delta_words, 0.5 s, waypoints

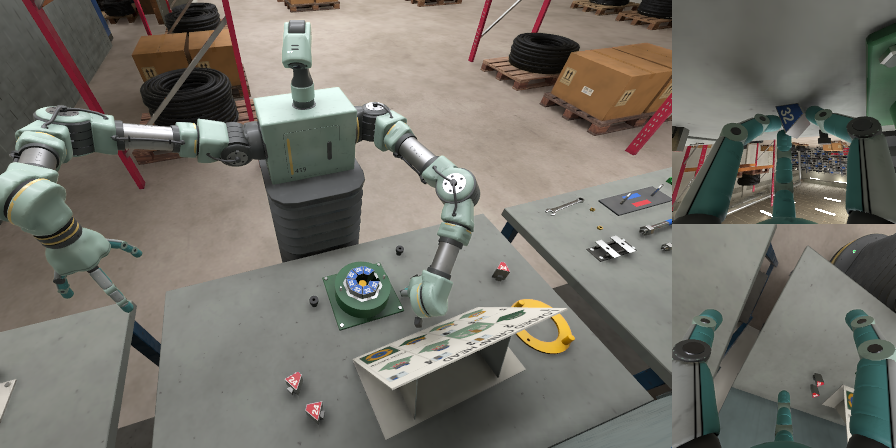R -480 549 347, 0 100 0, 95 0 30, 142, tips 0 -82 147, 71 41 147, -71 41 147. L 269 823 509, 20 75 63, -93 34 -11, 24, tips 0 37 146, 10 -6 146, -10 -6 146. Base. Camera 1702, 0 73 69, 100 0 0

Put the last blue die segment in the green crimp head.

R right 0 tipaway 0 L down 1 away 1 tipaway 1 cw 2 tipright 2 close 1t500499500i500500500m500500500 B500500500
